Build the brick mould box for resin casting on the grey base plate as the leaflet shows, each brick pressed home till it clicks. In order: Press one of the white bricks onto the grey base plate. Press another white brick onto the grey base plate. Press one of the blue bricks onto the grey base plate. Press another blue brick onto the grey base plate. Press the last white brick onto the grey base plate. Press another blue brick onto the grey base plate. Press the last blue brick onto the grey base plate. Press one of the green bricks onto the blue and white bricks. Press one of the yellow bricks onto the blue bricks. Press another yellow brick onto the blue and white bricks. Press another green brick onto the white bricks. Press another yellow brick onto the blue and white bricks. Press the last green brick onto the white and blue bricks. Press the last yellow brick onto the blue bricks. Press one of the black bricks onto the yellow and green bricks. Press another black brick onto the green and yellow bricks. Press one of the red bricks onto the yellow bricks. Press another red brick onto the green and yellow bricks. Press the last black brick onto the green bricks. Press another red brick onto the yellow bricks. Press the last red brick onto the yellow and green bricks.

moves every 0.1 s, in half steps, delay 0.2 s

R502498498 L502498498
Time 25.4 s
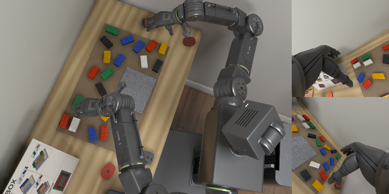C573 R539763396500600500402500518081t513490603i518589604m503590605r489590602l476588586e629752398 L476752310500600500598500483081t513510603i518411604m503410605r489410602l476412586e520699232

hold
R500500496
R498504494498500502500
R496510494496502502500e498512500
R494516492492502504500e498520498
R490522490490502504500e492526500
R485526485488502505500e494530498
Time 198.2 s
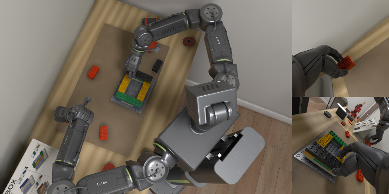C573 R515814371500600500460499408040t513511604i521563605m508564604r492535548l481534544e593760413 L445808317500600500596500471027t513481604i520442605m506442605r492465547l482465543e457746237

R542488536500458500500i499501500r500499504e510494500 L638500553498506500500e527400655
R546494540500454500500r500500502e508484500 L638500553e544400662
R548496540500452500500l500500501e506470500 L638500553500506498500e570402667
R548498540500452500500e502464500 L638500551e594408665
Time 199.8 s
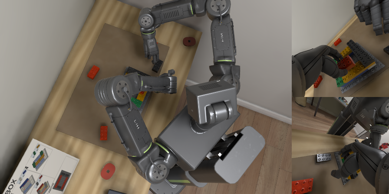C573 R536809390500600499533500406051t513507604i520571605m506571605r492534555l482533550e594739411 L526809351499600499592501460027t513481604i520442605m506442605r492465547l482465543e495719316

L504532504
L504524506
L506516506
L504510502t502485497m499508498r499499499
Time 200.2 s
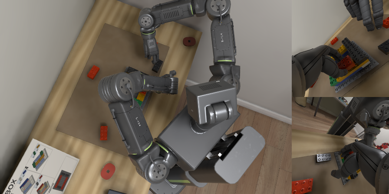C573 R536809390500600500533500406051t513507604i520571605m506571605r492534555l482533550e594739411 L528815352500600500592500460027t513481604i520442605m506442605r492465547l482465543e497724320

hold
hold
hold
hold
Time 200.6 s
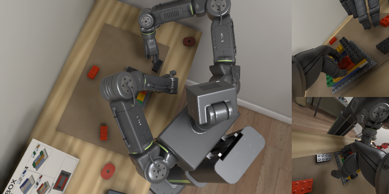C573 R536808390500600500533500406051t513507604i520571605m506571605r492534555l482533550e594739411 L529817353500600500592500460027t513481604i520442605m505442605r491464547l482465543e498725321

L500500498
Lt503480494i499510497m500509497r500500501
L500506498t504467487i498517495m500516494
L500512498t506457477i498523491m499521490
L500520498e496522508
L500524500t506457477i497524491m500522490r500500499
L500528498i495523491
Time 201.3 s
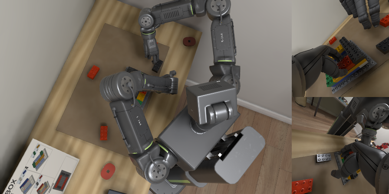C573 R536808390500600500533500406051t513507604i520571605m506571605r492534555l482533550e594739411 L529818353500600500592500460025t513480604i520442605m504442605r491464548l482465543e498726322

L500526498
hold
hold
hold
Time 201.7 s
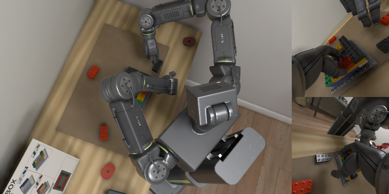C573 R536808390500600500533500406051t513507604i520571605m506571605r492534555l482533550e594739411 L528819353499600500592501460025t513481604i523443605m507443604r491464547l482465543e497728322

L502518500
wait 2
L502506500t502475492i496511497m498511496
L502496498t501500500i500501500m500501500
L502496498t500501500i501499500m500499500
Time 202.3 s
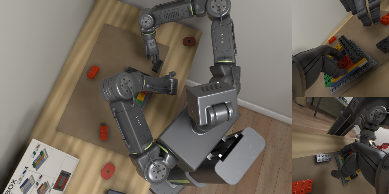C573 R536808390500600500533500406051t513507604i520571605m506571605r492534555l482533550e594739411 L528820353499600500592501461025t513481604i523444605m507443604r491464547l482465543e497728322

L502494498t501501500i501498500m501499500
L502490496t501501500m500498500
L502480496t501501500i500498500m500498500e498480492
L500460496t500507500i499492500m500491500r500501503l500501502e501466484
